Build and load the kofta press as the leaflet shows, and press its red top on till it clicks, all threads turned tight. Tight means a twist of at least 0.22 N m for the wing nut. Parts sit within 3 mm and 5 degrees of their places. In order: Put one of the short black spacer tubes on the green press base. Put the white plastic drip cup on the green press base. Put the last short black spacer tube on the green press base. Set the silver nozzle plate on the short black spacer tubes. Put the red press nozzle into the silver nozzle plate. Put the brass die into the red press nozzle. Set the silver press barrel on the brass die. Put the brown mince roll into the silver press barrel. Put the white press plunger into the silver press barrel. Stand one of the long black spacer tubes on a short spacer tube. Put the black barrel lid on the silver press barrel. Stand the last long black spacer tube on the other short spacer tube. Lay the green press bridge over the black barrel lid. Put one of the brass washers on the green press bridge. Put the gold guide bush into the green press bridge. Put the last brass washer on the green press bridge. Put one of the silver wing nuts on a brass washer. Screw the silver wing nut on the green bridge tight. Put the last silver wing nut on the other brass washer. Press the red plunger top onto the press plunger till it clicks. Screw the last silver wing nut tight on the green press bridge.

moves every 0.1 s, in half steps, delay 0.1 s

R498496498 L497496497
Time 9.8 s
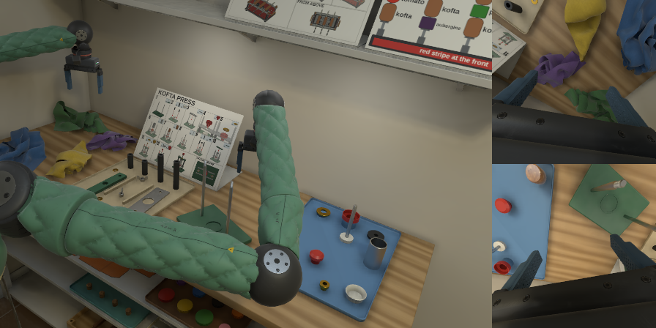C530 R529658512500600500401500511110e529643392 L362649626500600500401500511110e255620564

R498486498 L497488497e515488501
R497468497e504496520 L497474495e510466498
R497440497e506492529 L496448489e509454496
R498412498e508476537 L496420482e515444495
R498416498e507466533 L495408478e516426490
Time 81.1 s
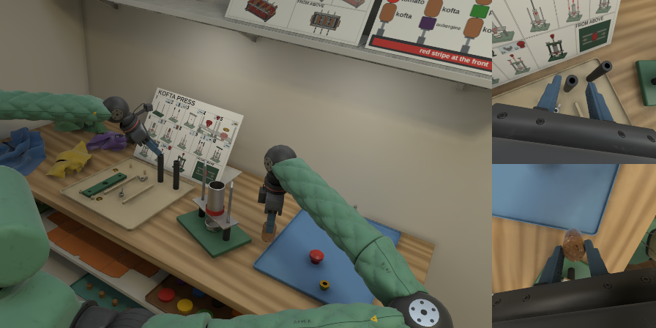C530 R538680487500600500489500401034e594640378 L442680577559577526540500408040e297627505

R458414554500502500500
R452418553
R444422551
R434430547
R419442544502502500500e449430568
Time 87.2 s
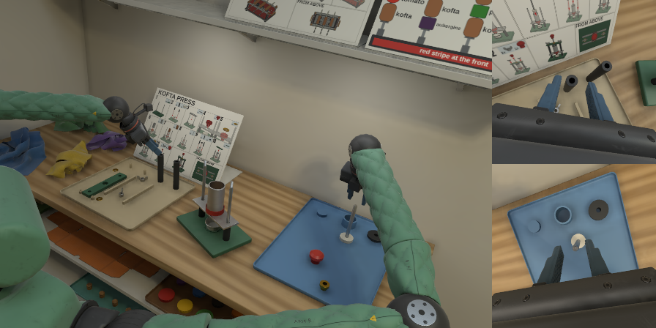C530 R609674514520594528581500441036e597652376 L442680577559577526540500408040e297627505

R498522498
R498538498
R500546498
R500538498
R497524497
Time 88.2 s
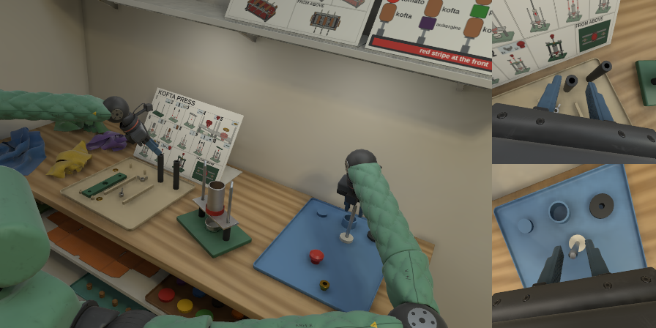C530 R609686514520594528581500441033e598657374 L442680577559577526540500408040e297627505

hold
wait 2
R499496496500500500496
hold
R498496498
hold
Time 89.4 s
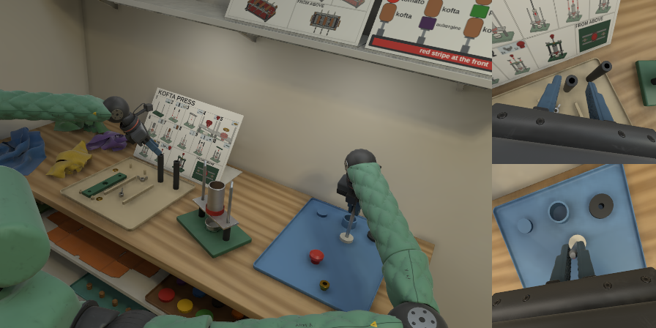C530 R609684514520594528581500441011e598655375 L442680577559577526540500408040e297627505

R433430492500496500500e494470518
R414424492502494500500e493470516
R408430493500494500500e492464518
R405436494500494500500
R403440494500494500500
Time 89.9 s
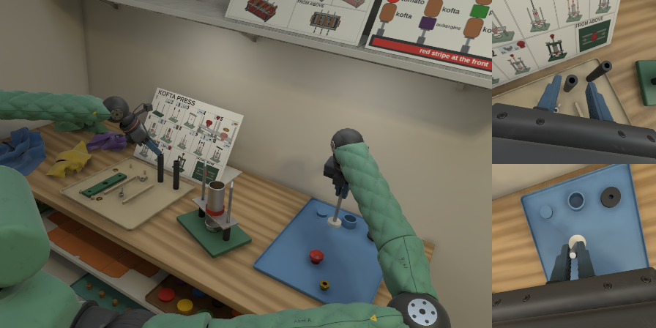C530 R591667513519594529583500444011e596648377 L442680577559577526540500408040e296627505

R400442493500494500500
R398442493500494500500
R399444495500494502500e482450529
R397446496500494502500e480450531
R395448496500494500500e479446533
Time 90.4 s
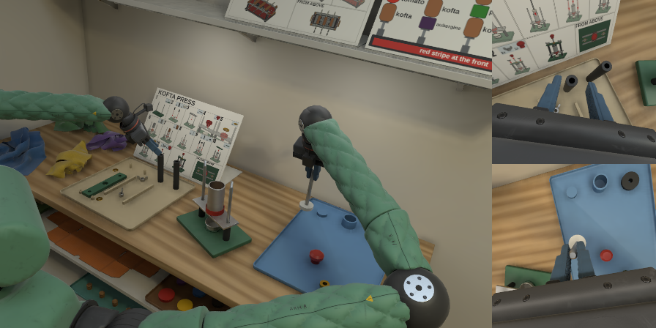C530 R565653512518594530586500449011e592635381 L442680577559577526540500408040e297627505

R392450495500494500500
R394452494500494500500
R395454496500494500500
R395458496500494500500
R391462497500494500500e466446542
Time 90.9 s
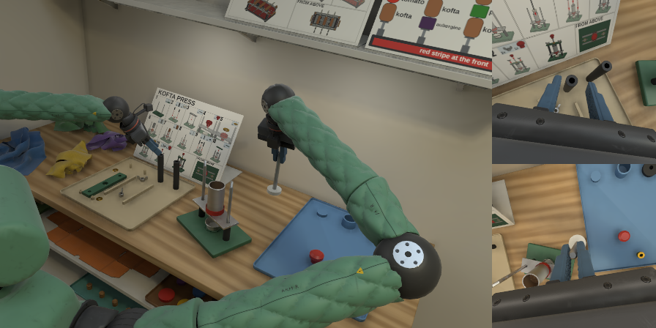C530 R537641511516594531589500454011e585619387 L442680577559577526540500408040e297627505

R391472499500494502500
R389480499500494502500
R389488499500494500500
R395498498500494500500
R420506499500494500500e472474541
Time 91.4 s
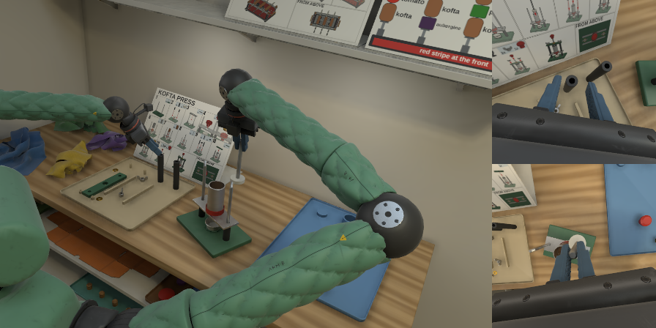C530 R508636511515594531591500458011e575605396 L442680577559577526540500408040e297627505

R449508501
R478504501
R491498498
hold
hold
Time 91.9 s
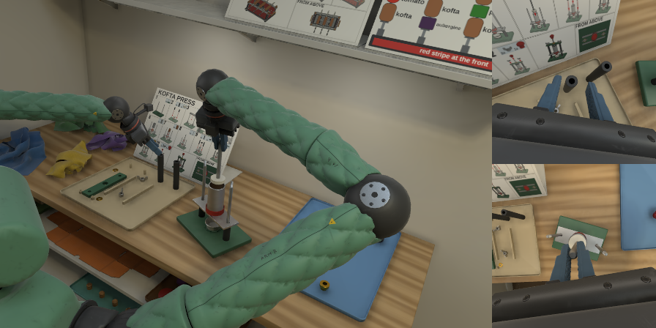C530 R499638512514594531592500460011e573603399 L442680577559577526540500408040e297627505

R498504498 L498508502
R496510499 L501524506
R498514498 L508540507
R498512498 L511544506
R497512497 L511536504
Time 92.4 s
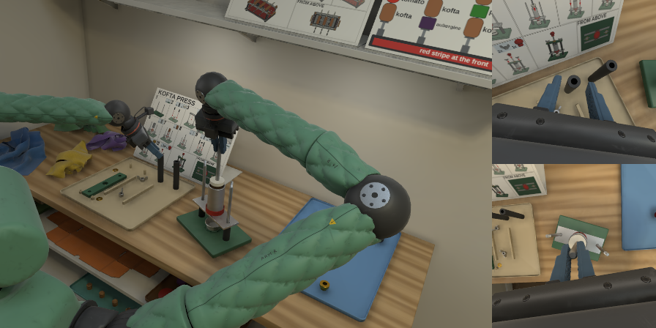C530 R499641512514594531592500460011e573604399 L443686578559577526540500408040e299631507

R497514497 L506522501500498500475
R497522497 L502510500
R498530498
R498524498
R498514498
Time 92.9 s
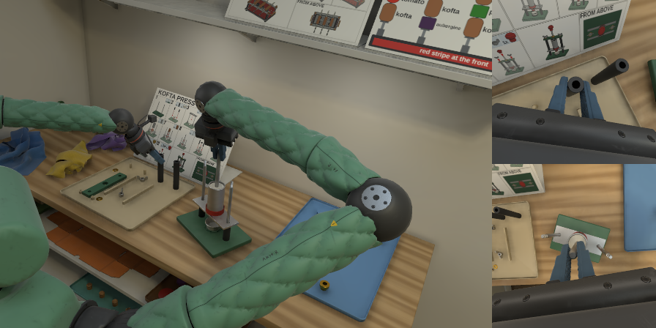C530 R499648512514594531592500460011e574606400 L445691579559577526541500409021e300632508

hold
hold
hold
R498498498502500500511
hold
hold
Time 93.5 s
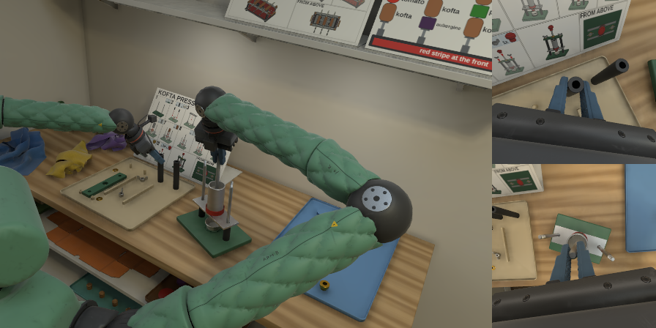C530 R499649512514594532592500460012e575606400 L445691579559577526541500409021e300632508

hold
R497488497 L500488498
R497472497 L500474498
R508450498e495496507 L499450488e505486497
R527432502 L502428473e504472489
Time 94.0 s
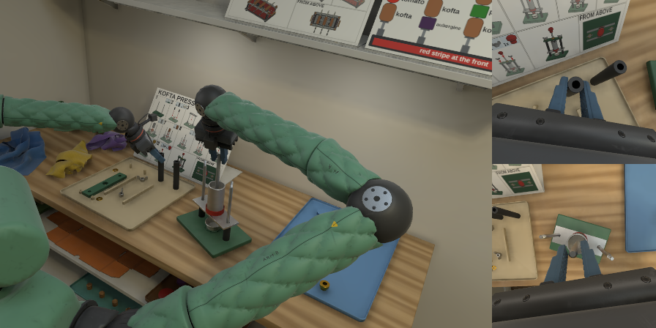C530 R499646512514594532592500460022e574606399 L445688579558577526541500409021e300629507

R558440502502502500500 L513418448e507462486
R587466504504506499500 L526426429e513458485
R604498506503506497540 L538434418e521454483
R608520507503506497540 L543442417500498500500
R604532506503506497540 L545444417
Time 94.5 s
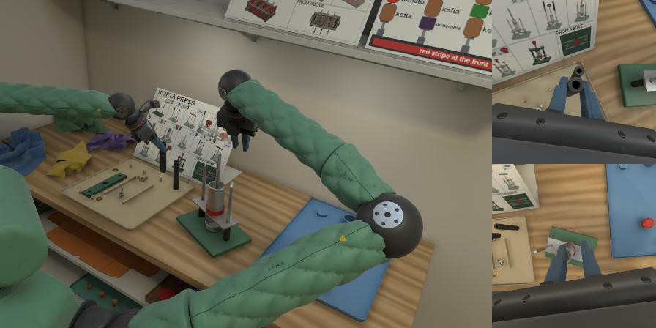C530 R519638513515593534591500457035e581614392 L452669563558577527541500409021e303615501

R601538503503506497527 L548444412
R597542502503504497500 L548446412
R598548501503504497500e533566481 L550446411500498498500e545450482
R597548502503504497500e529566483 L551450415e549448479
R595548504503506497500e525560484 L551450415
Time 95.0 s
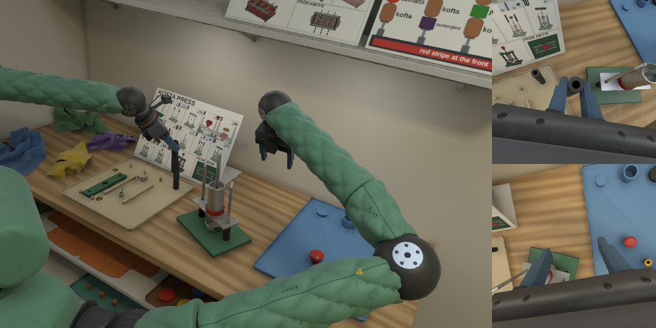C530 R547650515518592536589501453073e591631384 L465656540558576528543500410021e312600493

R595548504503506497500e521556485 L551450415500500500500
R595548504503504497500e519554484 L552450417500498500500
R595548502503504497500e517552484 L552450417
R595546502503506497500e515550484 L554452417
R595548502503506497500 L555450414
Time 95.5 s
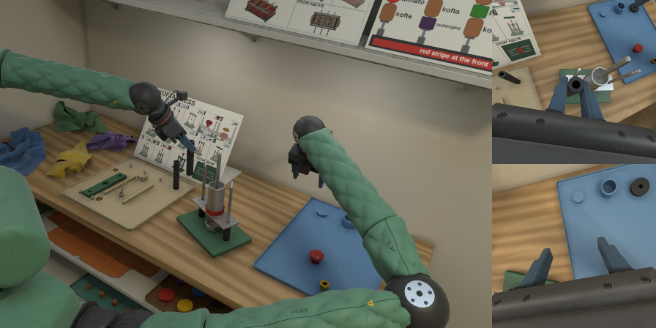C530 R573664516521590537586500450073e596646377 L480643518558577528544500410021e325586485

R597550502503504497500 L556450416500498500500
R597550502503504497500 L554450419
R595550502505504497500 L554452419
R595554502503506495500 L546458431
R592556501503506495500 L532470450
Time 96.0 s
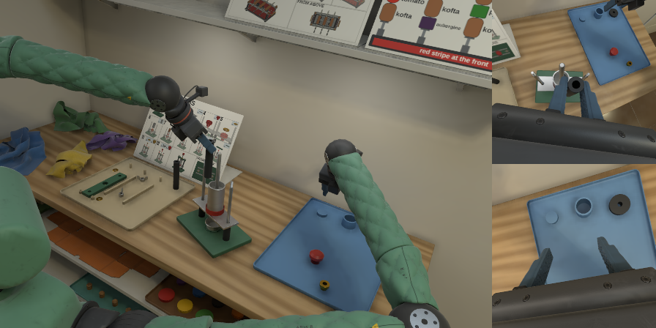C530 R600679517524589539584501446073e598658373 L496631496557577529545500411021e339576476

R591552503503504497500 L515482474
R591552503503504497500e504528499
R588554501503506497500 L497496497
R588556501503506497500
R574544500503504497500
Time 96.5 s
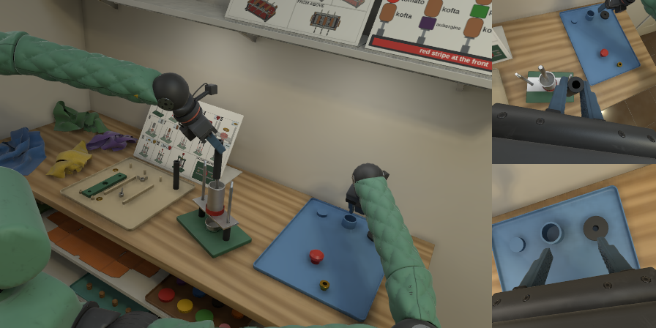C530 R625695518528588539582500442073e599664371 L499628492558577529545500411021e341575474

R553532499503502497500
R528516498
hold
hold
hold
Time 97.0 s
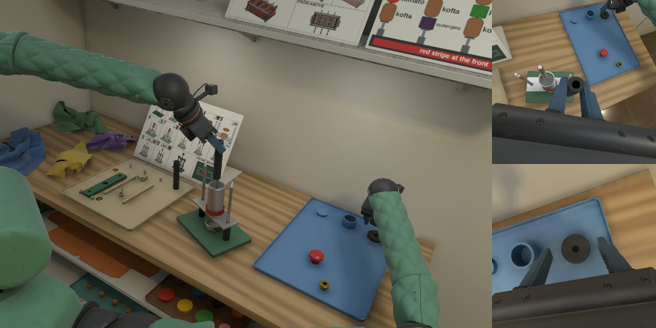C530 R635702518529587540581500441073e600666371 L499628492557577529545500411021e340575474

R498496498
R498502498 L504498501
R498510498 L516500509
R498522498 L532502516502498500500
R498536498 L543502521e559508510
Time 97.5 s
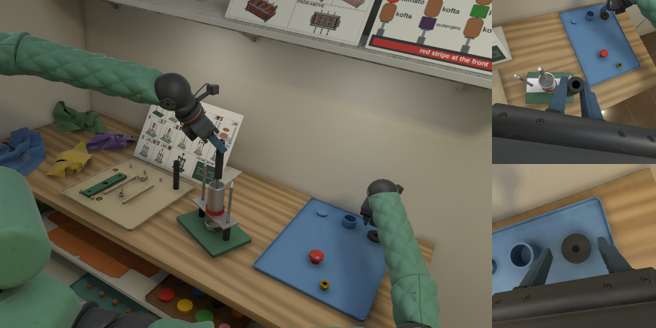C530 R635703518529587541581500441073e600666371 L502629493557577529545500411021e345576475

R498536498 L543504519e558510512
R498524498 L530510514e546514515
R497510497500500500474 L514516507e534514513
L502514502e523512511
L498514498e519510512
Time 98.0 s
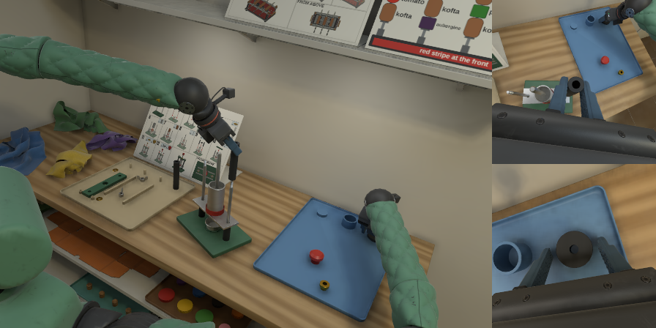C530 R635711518529587540581500441056e600668370 L510632497557577530546500411021e352577476

L498516498e517510511
L498530498e519512512
R498496498500500500495 L497552497e521514514
L497568497e526514515
L498576498e530516514
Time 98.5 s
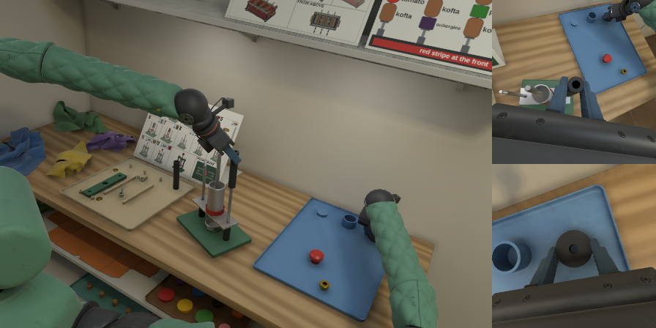C530 R635711518529587540581500441051e600668370 L510642497557576530546500411021e354578478

L498580498e532516514
L498582498e536516513
L496576499e535514511
L497568497e535514511
L497550497e531514512
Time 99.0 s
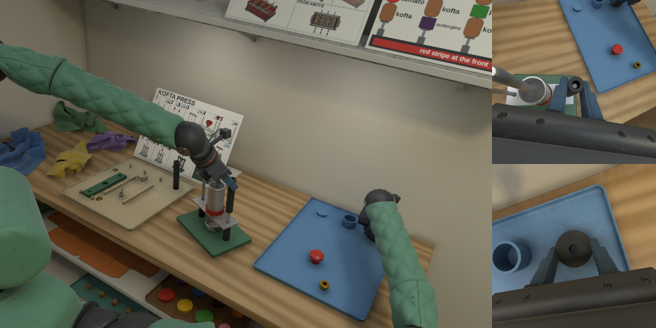C530 R635711518529587540581500441051e600668370 L510664498557576529545500411021e359579478

L497532497e524512509
L498514498e519512510
Le514510509
hold
hold
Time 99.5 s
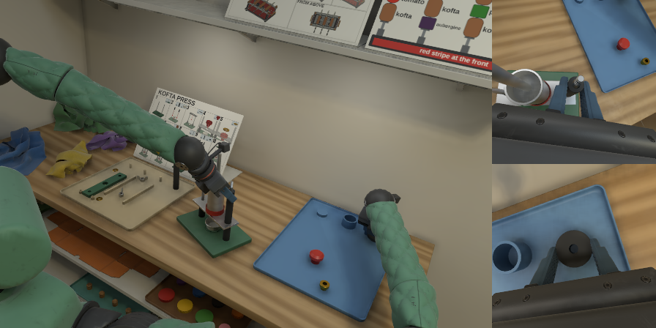C530 R635711518529587541581500441051e600668370 L510670497557576530545500411021e361579478

L498498498498500500512
hold
L498498498500500500500
hold
R498492498 L495494497
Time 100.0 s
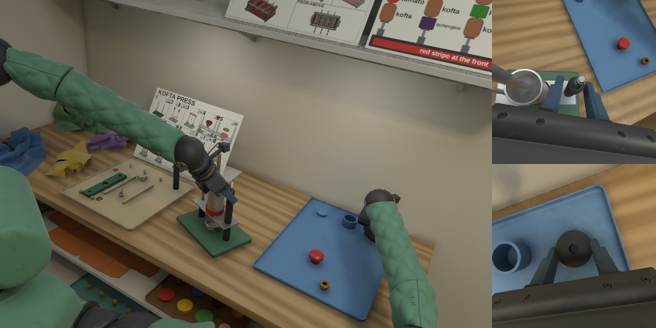C530 R635711518529587540581500441051e600668370 L510671497557577529545500411033e361580479

R498478498 L488484492
R491460498 L476472491
R462440494 L453462498
R433428492500498498500 L430460509
R412426490500496498500 L418470536500502500500e424518525
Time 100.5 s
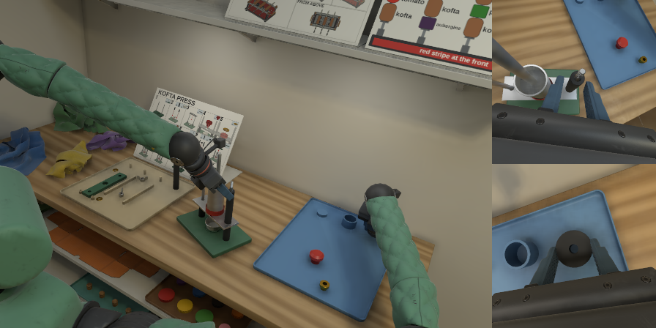C530 R630703518529587541581500441051e600666370 L504665497557576529546500411033e350578478

R406432490500494500500 L415488559500502500508e422532535
R403438486 L421502579500502500500e428546546
R402442484498496502500 L432508582e439552548
R401444485498496502500 L439512585500502500500e447556546
R400444483500494500500 L443514586e452558545
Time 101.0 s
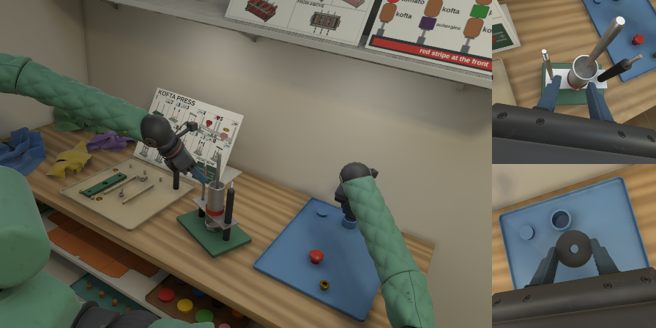C530 R605686514528586542583500444051e599664368 L484664515558576528544500410041e328588487

R398444481500494500500 L444516592500502500500e457560546
R398446481e497474515 L446520591
R394446482500496502500 L449524595
R396448482498494502500 L452526592500502500500
R398446481 L454526592
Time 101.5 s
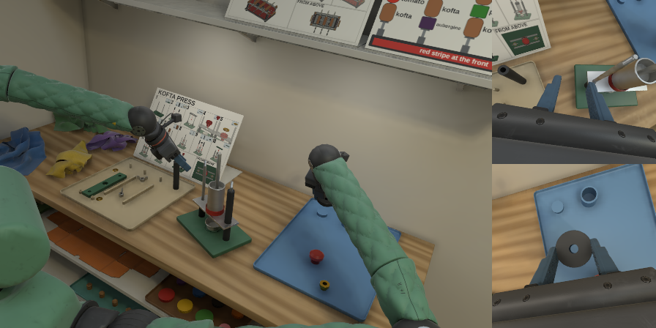C530 R579672510526586543585500448051e598658370 L470670540558576527542500409041e316603497

R398446481500496500500 L454528592
R398446481500494500500 L458530589502502500500e487562534
R398446481 L461528584
R396446482500496500500e484440530 L471520564
R398446483500494500500 L480512539
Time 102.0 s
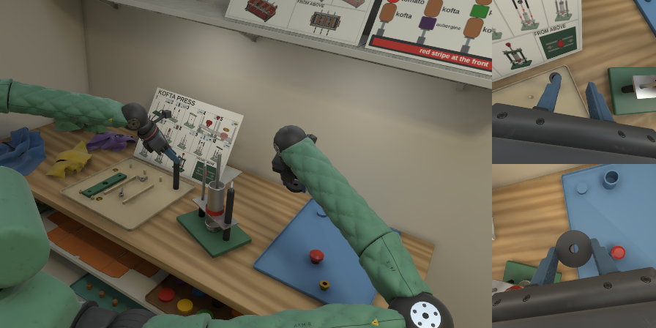C530 R552659506525586544587500451051e595643375 L459678564559576526541500409041e309617504

R398448481 L490504519500500500500
R398448481500496502500
R394446484500494502500e470428533
R394448484e467428538
R393452486498496500500e461424539 L498498498
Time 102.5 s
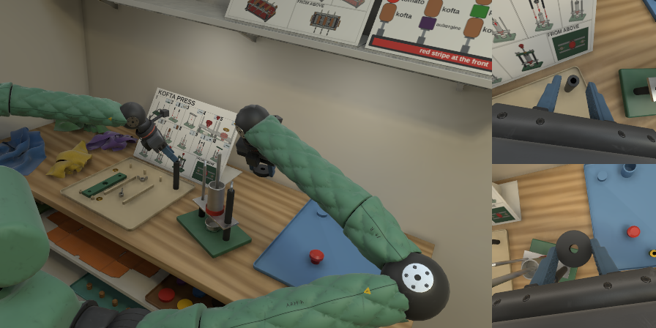C530 R525646501522586545589500455051e588625382 L457680567559577526541500409041e309619505

R393454488498494500500e457422540
R392458491500494500500e454424541
R398462493e454430541
R421474497500496502500
R449482499
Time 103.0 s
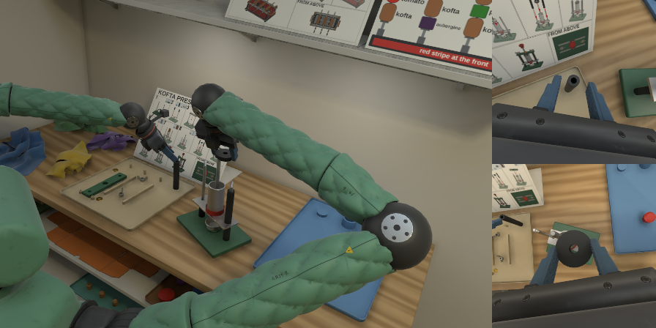C530 R498636499521586546591500458051e577606390 L457680568559577526541500409041e309619505

R475492499
hold
hold
R498496498
hold
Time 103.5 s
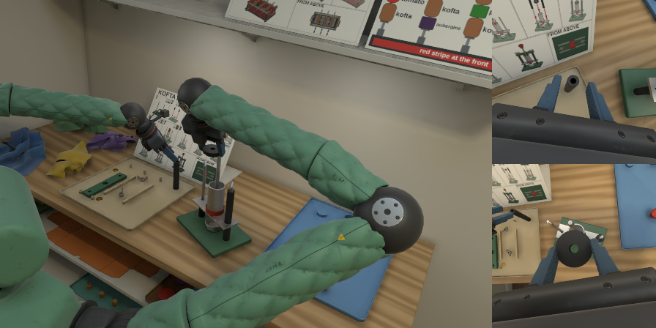C530 R494635500520587546591501459051e575604391 L458680568559577526541500409041e309619505

hold
hold
hold
L496496499
hold
hold
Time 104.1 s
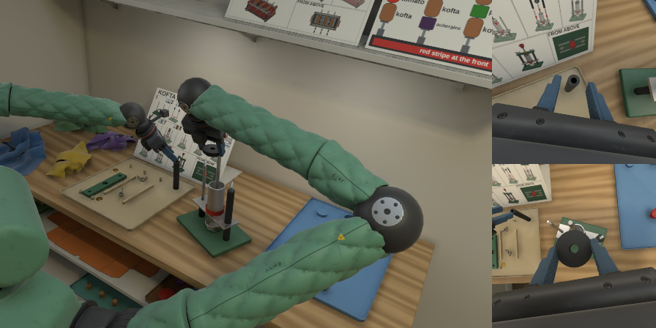C530 R494634500520587546591501459051e575604391 L457680568559577526541500409041e309619505

hold
R503498512 L504510499
R510500527 L508524500
R515502542500500498500 L513540503
R518502547 L515544505
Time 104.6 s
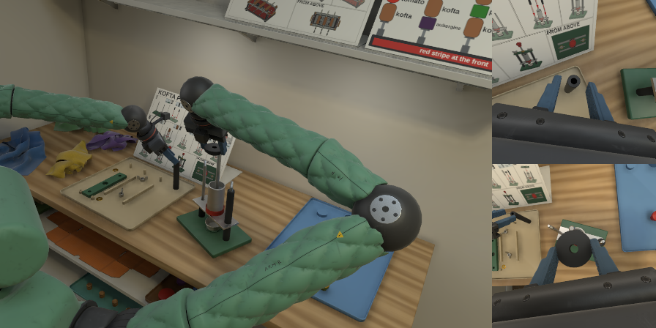C530 R496635505520587545591500459051e574604393 L459685568559577526541500409041e311621506

R514508538 L513536503
R509514523 L506522501500500500475
R502516510 L502510498
R498514500
R497516497e505512515
